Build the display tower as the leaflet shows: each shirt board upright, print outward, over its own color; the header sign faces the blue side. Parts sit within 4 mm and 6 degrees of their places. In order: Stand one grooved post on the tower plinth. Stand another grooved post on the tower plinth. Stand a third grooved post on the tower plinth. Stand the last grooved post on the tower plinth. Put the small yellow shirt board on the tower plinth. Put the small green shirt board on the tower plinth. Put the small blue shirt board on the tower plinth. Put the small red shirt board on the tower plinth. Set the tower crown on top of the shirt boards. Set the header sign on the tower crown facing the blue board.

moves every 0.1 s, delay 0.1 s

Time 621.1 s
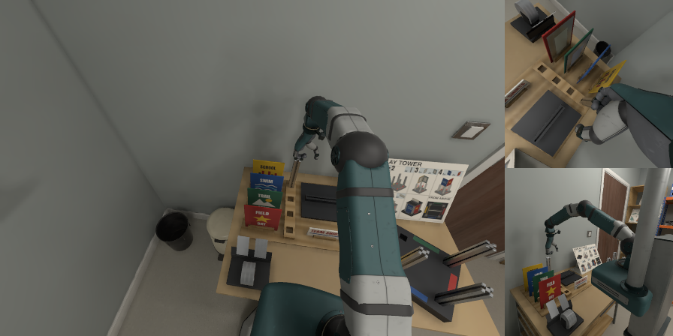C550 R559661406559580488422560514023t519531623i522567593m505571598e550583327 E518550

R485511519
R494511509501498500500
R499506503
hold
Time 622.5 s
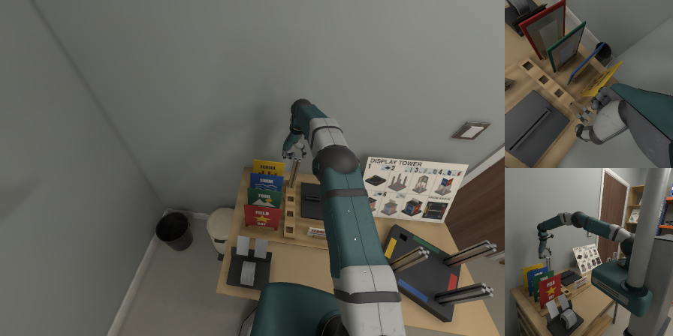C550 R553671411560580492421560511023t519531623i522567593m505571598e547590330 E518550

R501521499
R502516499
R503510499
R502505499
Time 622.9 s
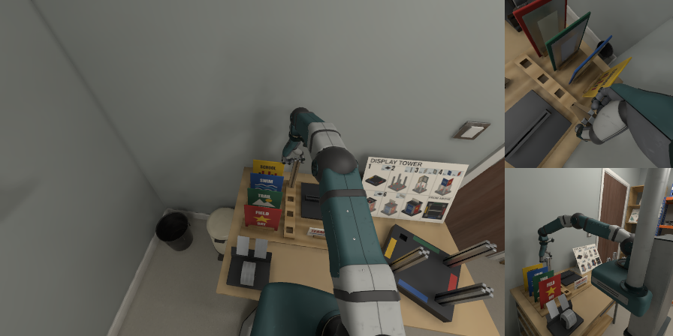C550 R553678410560580492421560511023t519531623i522567593m505571598e548593330 E518550

hold
hold
hold
R500500500t497507500
Rt497513497
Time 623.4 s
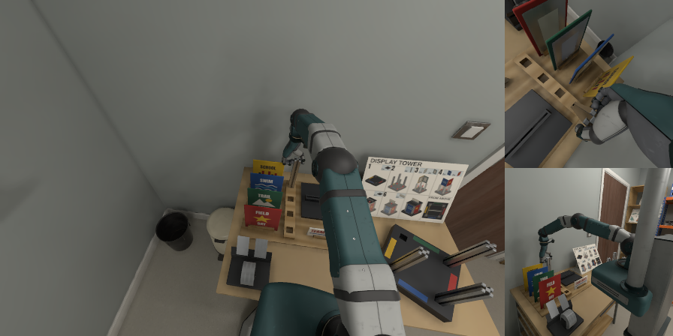C550 R553679410560580492421560511022t519532623i522567593m505571598e548593330 E518550

Rt498513497
Rt499513496
Rt500513496i500499500m500499500
Rt501512497
Rt503510497
hold
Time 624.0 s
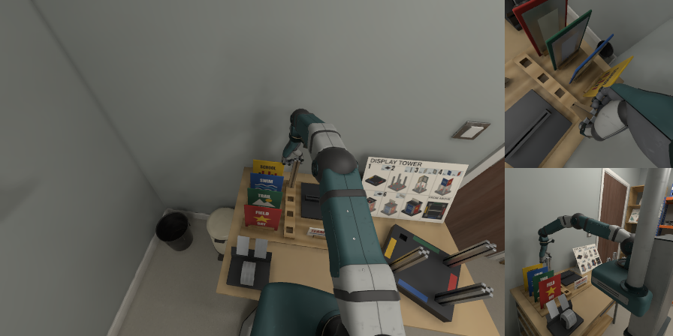C550 R553679410560580492421560511017t515539622i522569593m505572598e548593330 E518550

hold
hold
hold
hold
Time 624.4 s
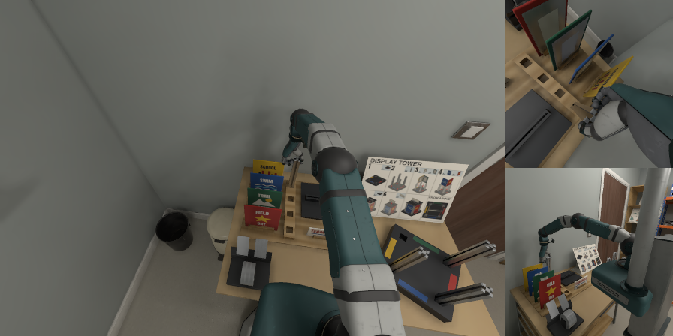C550 R553679410560580492421560511017t516538622i523569593m505572598e548593330 E518550

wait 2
R500495500
R500488500
R501476500
R502466499
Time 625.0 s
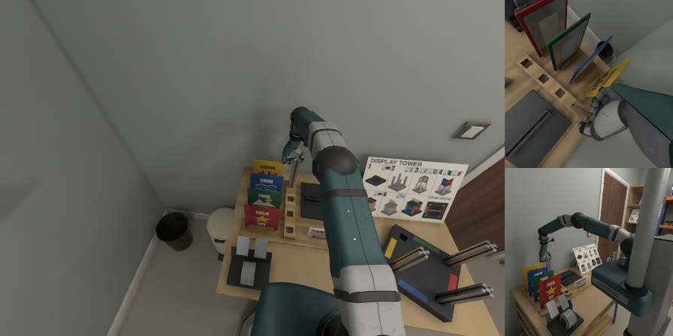C550 R553674410560580492421560511017t517539622i523569593m505572598e548590329 E518550

R509460495500502500500
R519460489500503500500
R532464481500505500500
R541468475499506500500
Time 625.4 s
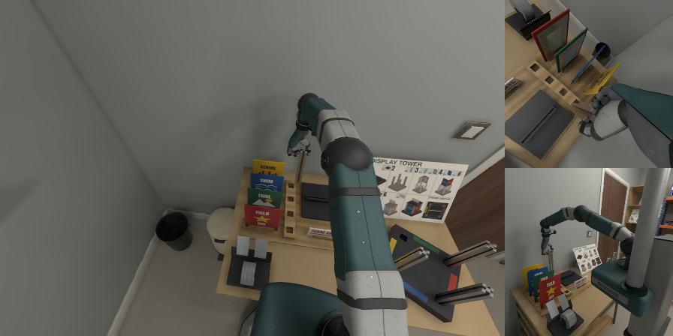C550 R561658406559580490421560515017t517539622i523569593m505572598e552578324 E518550

R546471472499506500500
R547472473500507500500
R546472473500507500500
R547471472499507500500
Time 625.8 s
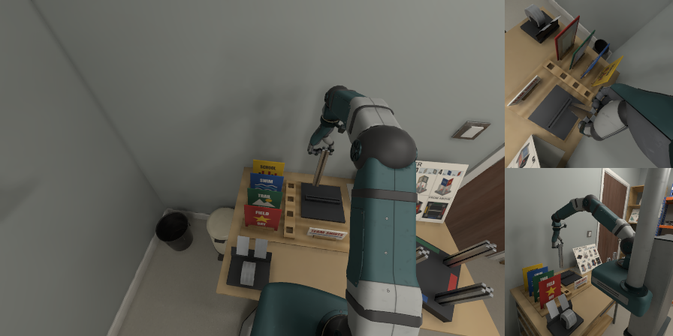C550 R580646394558580484423560522017t517539622i523569593m505572598e560564315 E518550

R547472472499507500500
R547472472499507500500
R547472472500507500500
R547473472500507500500
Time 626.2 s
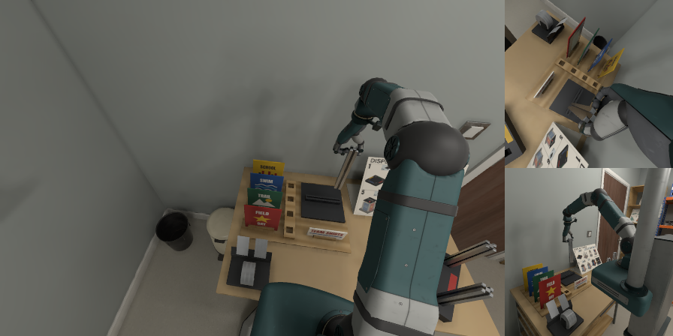C550 R600634382556580478426560530017t517539622i523569593m505572598e568556305 E518550

R547474472500507500500
R548475473499508500500
R549479473499510500500
R550487472500511500500
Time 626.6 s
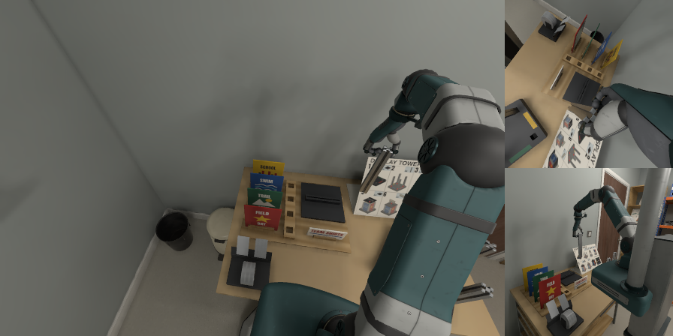C550 R620624370553580472430560538017t517539622i523569593m505572598e575552299 E518550

R548506473500510500500
R545525474500509500500
R541537476500506500500
R538541477500504500500
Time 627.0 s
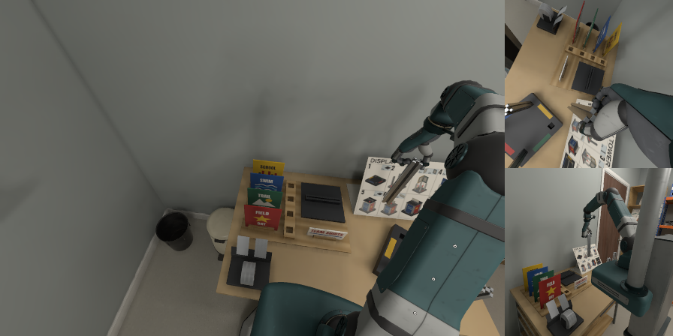C550 R639632359549580465435560547017t517539622i523569593m505572598e584555296 E518550

R536543477500503500500
R536544478500503500500
R535544479500503500500
R533543480
